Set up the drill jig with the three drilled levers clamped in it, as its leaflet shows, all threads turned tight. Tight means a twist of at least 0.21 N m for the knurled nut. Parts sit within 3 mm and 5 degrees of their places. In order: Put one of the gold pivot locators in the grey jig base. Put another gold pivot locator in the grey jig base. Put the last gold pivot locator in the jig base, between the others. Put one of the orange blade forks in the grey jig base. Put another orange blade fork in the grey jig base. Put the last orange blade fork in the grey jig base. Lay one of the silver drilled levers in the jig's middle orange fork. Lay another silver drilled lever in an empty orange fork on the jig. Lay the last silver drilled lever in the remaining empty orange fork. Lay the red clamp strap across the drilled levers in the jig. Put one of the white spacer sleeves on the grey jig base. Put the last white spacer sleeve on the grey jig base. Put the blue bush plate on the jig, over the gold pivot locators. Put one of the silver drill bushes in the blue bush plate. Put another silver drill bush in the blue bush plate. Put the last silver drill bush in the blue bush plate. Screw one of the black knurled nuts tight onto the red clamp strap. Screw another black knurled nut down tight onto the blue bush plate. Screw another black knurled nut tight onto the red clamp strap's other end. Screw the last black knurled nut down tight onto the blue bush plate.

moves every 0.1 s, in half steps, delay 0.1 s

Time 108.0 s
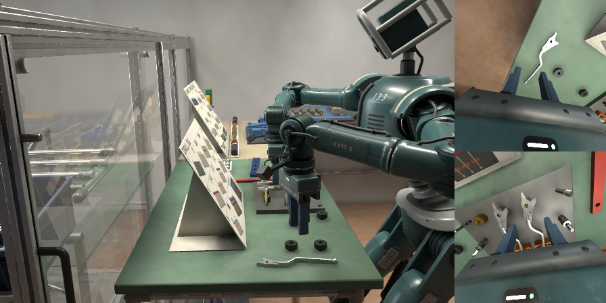C514 R537612589500600501514499599056e563550658 L534601464501600500479500598038e596556419

R515442536500518500500 L473546515500532503500
R520440556500518500500 L486540508501530501500
R527450577500518500500 L493530504500524500500
R531462590500516500500 L497524503500516500500
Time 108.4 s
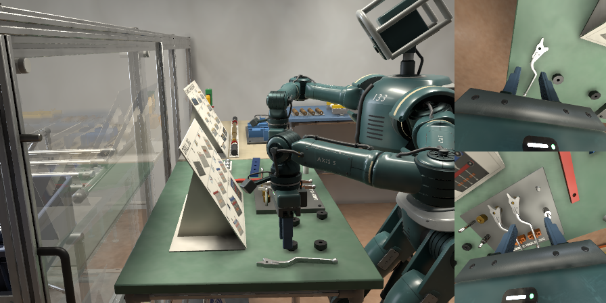C514 R540601597499600500527500596056e569545664 L529611467500600501501499600038e589560421

R534474595501516499500 L500516500499508501500
R535482600500518497500 L500508500
R536488601501518499500
R536492601500516500500
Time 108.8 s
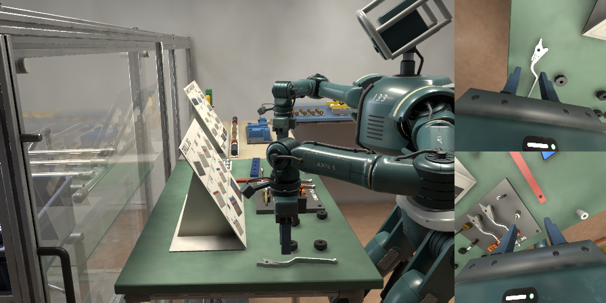C514 R548595617500600500539500592056e589545677 L529614467500600500506500600038e589561422

R535496600501516499500
R535498600501518499500
R535500600501518499500
R535500597501516499500
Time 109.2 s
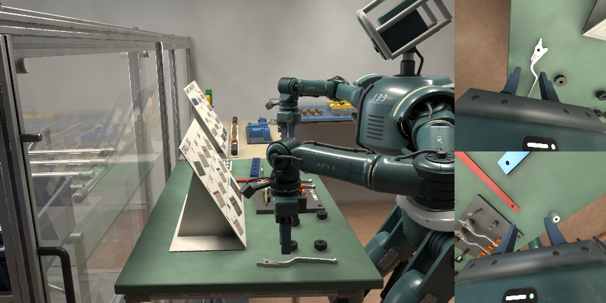C514 R555594638500600500550500587056e611549684 L529614467500600500506500600038e589561422

R526500570500514500500
R515500538501510501500
R505500514
hold
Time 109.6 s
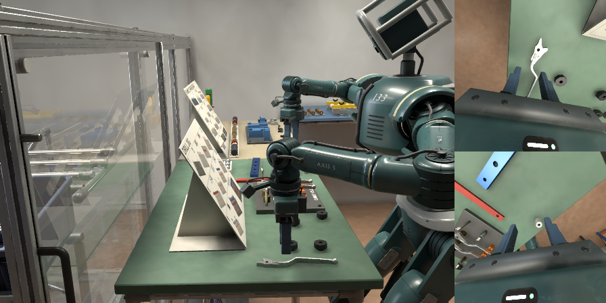C514 R560594651499600500557501582056e626552685 L529613467500600500506500600038e589561422

hold
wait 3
R499500499
hold
hold
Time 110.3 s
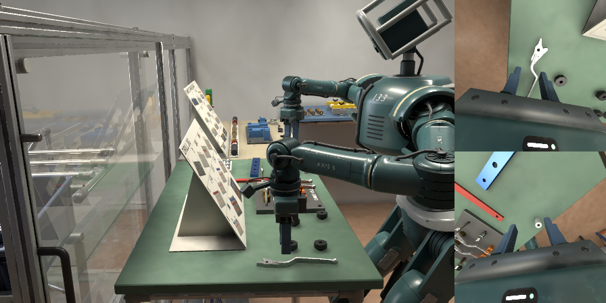C514 R560594651500600500557500582056e626552684 L529613467500600500506500600038e589561422

hold
L500508503
L499520504
L499536504
L497544503
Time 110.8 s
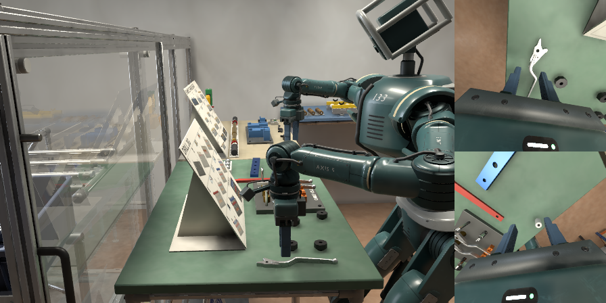C514 R560594651500600500557500582056e626552685 L528616468500600500506500600038e589562422

L499540501
L499530501
L500518500
L500510500
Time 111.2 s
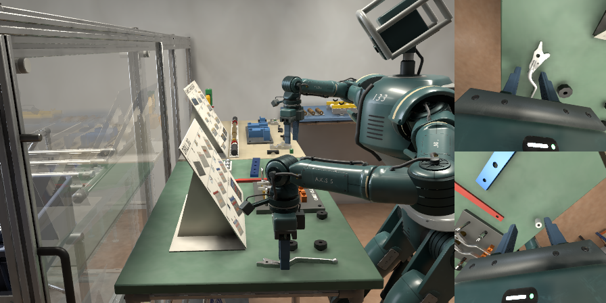C514 R560594651500600500557500582056e626552685 L528624468500600500506500600038e588564422

hold
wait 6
L501500499500502500462
hold
L500500500
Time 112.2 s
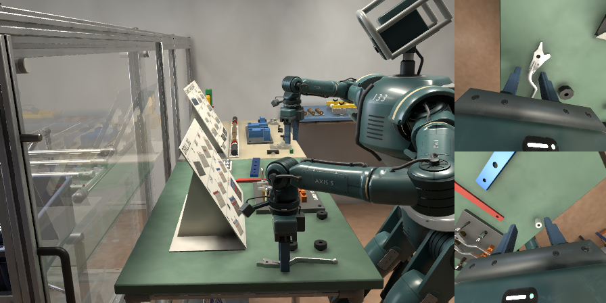C514 R560594651500600500557500582056e626552685 L528624468500600500506500600038e588564422

hold
hold
hold
hold
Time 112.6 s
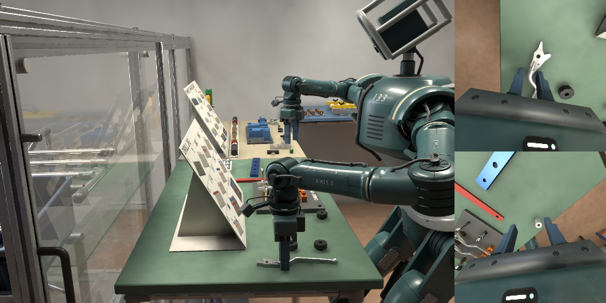C514 R560594651500600500557500582056e626552685 L528625468500600500507500600020e588565422

hold
hold
hold
L500494500
L500484500
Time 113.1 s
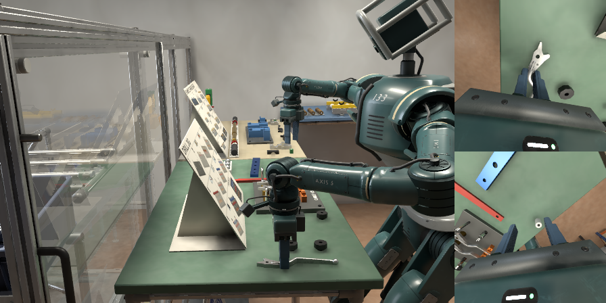C514 R560594651500600500557500582056e626552685 L528624468500600500507500600012e588564422

L501470507
L502456520
L502446540
L504442562
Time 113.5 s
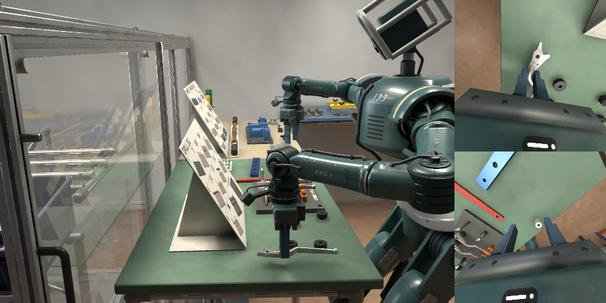C514 R560594651500600500557500582056e626552685 L528617471500600500507500600012e588563423

L507446582e447496529
Re497506500 L509454596e438498537
L509462605e430500545
L511468609
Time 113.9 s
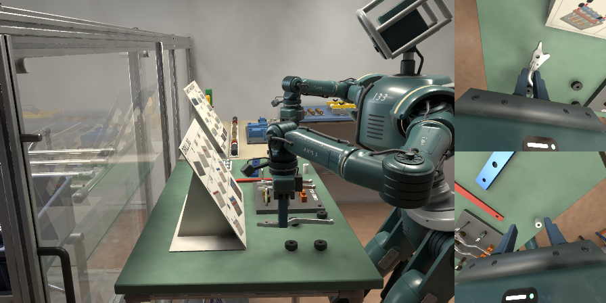C514 R560595651500600500557500582056e626552685 L530607488500600500507500600012e578563428

L509472611
L511478612503502500500e429490568
L509484613e432478574
L509488613e435478582
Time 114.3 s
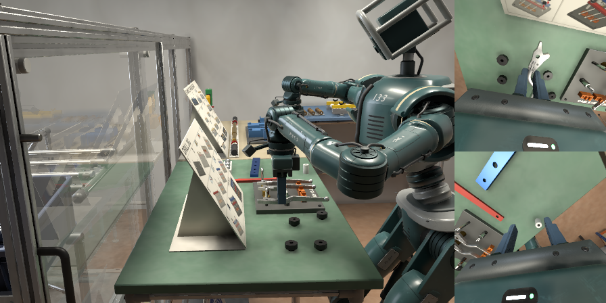C514 R560594651500600500557500582056e626553685 L533601512500600500508500600012e562563441

L509492613e440472585
L509496613e447476590
L511500612e454488600
L511506609e463498600
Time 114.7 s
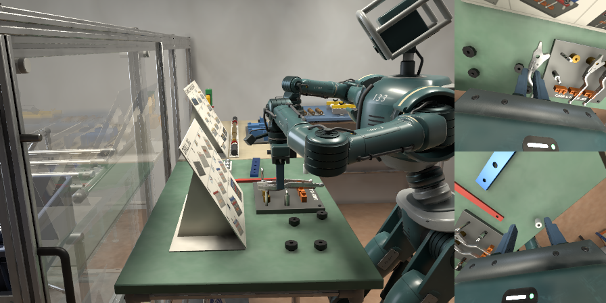C514 R560594651500600500557500582056e626553685 L535600536500600500508500600012e549557459

L509512599
L508518586
L507524568500502500500
L505530548
